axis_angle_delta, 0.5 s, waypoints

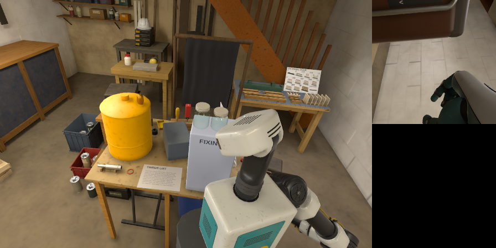R 159 -546 130, -45 -66 -61, 61 -72 33, 15, tips 15 26 124, 15 68 125, 7 43 74, -10 40 66, -21 40 59. Base. Camera -284 282 1038, 77 -28 -57, -31 -95 5

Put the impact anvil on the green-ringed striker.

position: 3.9 6.8 -3.2; rotation: 0.55 -0.80 -0.25 33.3; gripper: 1.5; thumb: 0.0 0.0 0.0; index: 0.0 0.0 0.0; middle: 0.0 0.0 0.0; ring: 0.0 0.0 0.0; little: 0.0 0.0 0.0
base: 0.0 0.0 0.0
